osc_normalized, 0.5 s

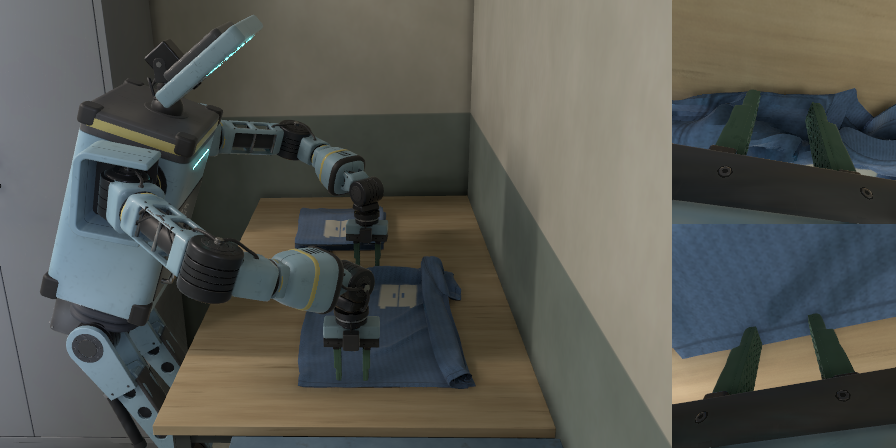R 494 -326 28, -1 1 -100, 100 -2 -1, 43. L 529 235 32, 0 -1 -100, 99 -11 0, 43. Base. Camera 529 -1630 831, -4 94 -34, 100 3 -3

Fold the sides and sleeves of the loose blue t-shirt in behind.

[0.003, 0.000, -0.022, 0.000, 0.000, 0.000, 0.21, 0.000, -0.016, -0.049, 0.000, 0.000, 0.000, 0.22, 0.000, 0.000, 0.000]
